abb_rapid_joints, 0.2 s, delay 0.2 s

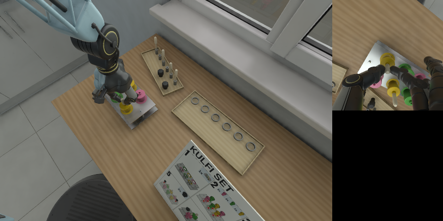R joints 24 38 7 121 -10 23 -96, 569 -165 136, -3 2 -100, 7 100 2, 8, tips 0 -17 175, 30 95 176, 0 14 178, -30 103 173. Torso joints 624. Base. Camera 304 -419 689, 42 13 -90, 26 -97 -2
MoveAbsJ [23.7,38.5,6.6,121.2,-9.7,22.9,-95.6], vmax, fine, tool0;
g_MoveTo 8.0;
Set_thumb [0.0,-16.9,175.4];
Set_index [30.3,95.3,176.0];
Set_middle [0.0,14.3,177.7];
Set_ring [-30.3,103.2,173.4];
Set_torso [624.2];
Set_base [0.0,0.0,0.0];

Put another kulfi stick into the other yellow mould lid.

g_MoveTo 11.0;
Set_thumb [0.0,-19.2,175.7];
Set_index [30.3,96.1,175.6];
Set_middle [0.0,16.2,177.6];
Set_ring [-30.3,103.3,173.7];
Set_base [0.1,0.0,0.0];
